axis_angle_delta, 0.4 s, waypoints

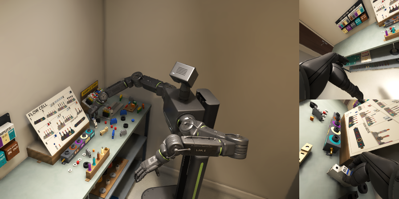R 584 -411 64, -1 -2 -100, 90 43 -2, 5, tips 13 26 104, 13 51 106, 6 37 55, -8 34 49, -18 34 44. L 362 465 351, 0 0 -100, -100 0 0, 81, tips 13 10 103, 18 -89 104, 3 -90 105, -11 -90 102, -24 -88 86. Base. Camera 589 1232 1193, -22 -84 -49, -97 21 8

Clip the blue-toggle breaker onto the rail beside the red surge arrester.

right position: -0.6 0.6 0.1; rotation: 0.02 -0.01 -1.00 30.9; gripper: 0.0; thumb: 0.2 1.2 -0.3; index: 0.2 -1.3 -0.4; middle: 0.0 0.1 -0.2; ring: 0.0 0.1 -0.1; little: 0.0 0.1 -0.1
left position: 0.0 0.0 0.0; rotation: -0.04 -0.99 0.14 0.1
base: 0.0 0.0 0.0
